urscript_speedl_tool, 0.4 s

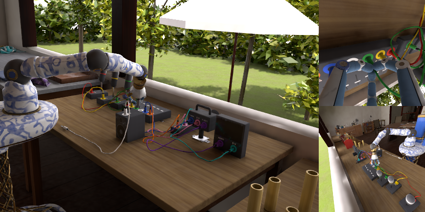R -108 546 1708, -11 86 49, -20 -51 84, 2, tips 0 -5 127, 9 6 131, -10 6 131. Base. Camera 1376, 1 31 95, 100 -5 0

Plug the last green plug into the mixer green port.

speedl(in_tool([-0.009, 0.021, -0.041, -0.02, -0.03, -0.01]), a=5)
rq_move(255)
set_thumb([0.000, 0.000, 0.000])
set_index([0.000, 0.000, 0.000])
set_middle([0.000, 0.000, 0.000])
set_base([0.000, 0.000, 0.000])
